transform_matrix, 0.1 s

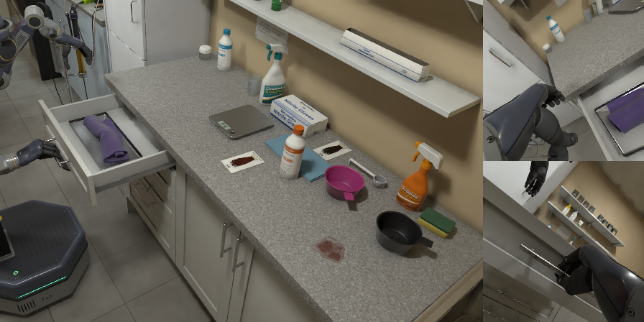R 191 -164 791, 82 1 -57, 57 1 82, 0, tips 16 41 123, 25 48 123, 5 46 122, -13 47 121, -28 54 110. L 399 104 1002, 5 -9 -99, -100 -1 -5, 72, tips 15 -3 124, 21 -90 125, 4 -90 125, -12 -91 121, -28 -92 108. Base. Camera -45 -1511 1797, 52 59 -62, 80 -59 10
right matrix: -0.014 0.574 0.819 0.191 1.000 0.015 0.007 -0.164 -0.008 0.819 -0.574 0.791; gripper: 0.000; thumb: 0.016 0.041 0.123; index: 0.025 0.048 0.123; middle: 0.005 0.046 0.122; ring: -0.013 0.047 0.121; little: -0.028 0.054 0.110
left matrix: 0.004 -0.999 0.050 0.399 -0.996 -0.009 -0.090 0.104 0.090 -0.049 -0.995 1.002; gripper: 0.072; thumb: 0.015 -0.003 0.124; index: 0.021 -0.090 0.125; middle: 0.004 -0.090 0.125; ring: -0.012 -0.091 0.121; little: -0.028 -0.092 0.108
base: 0.000 0.000 0.000

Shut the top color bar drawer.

right matrix: -0.010 0.574 0.819 0.210 1.000 0.008 0.006 -0.162 -0.003 0.819 -0.574 0.790; gripper: 0.001; thumb: 0.020 0.071 0.108; index: 0.020 0.037 0.118; middle: 0.004 0.044 0.120; ring: -0.012 0.046 0.121; little: -0.026 0.048 0.108
left matrix: 0.005 -0.999 0.050 0.399 -0.996 -0.009 -0.091 0.105 0.091 -0.050 -0.995 1.002; gripper: 0.073; middle: 0.004 -0.091 0.125; ring: -0.012 -0.090 0.122
